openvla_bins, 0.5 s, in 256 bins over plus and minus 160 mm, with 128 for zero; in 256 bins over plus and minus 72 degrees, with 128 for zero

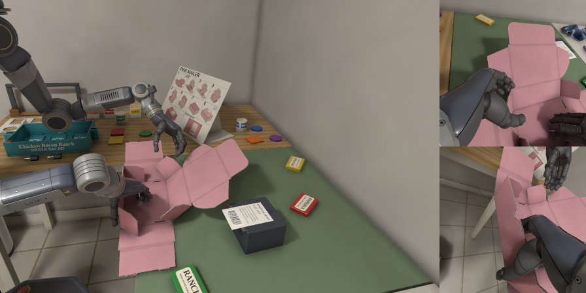R -270 184 799, -6 87 49, 33 -45 83, 96, tips 16 -8 123, 21 105 124, 5 107 125, -13 107 121, -28 104 102. L -177 12 934, -5 94 -35, -94 -16 -30, 60, tips 15 -9 125, 21 -84 125, 4 -85 125, -13 -84 122, -28 -87 109. Base. Camera 554, 4 -89 -45

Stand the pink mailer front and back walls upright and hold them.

128 128 128 128 128 128 255 128 128 128 128 128 128 127 127 127 128 128 128 128 128 128 120 139 132 128 127 126 216 128 139 128 128 118 128 128 118 128 129 118 128 129 122 126 128 128 128
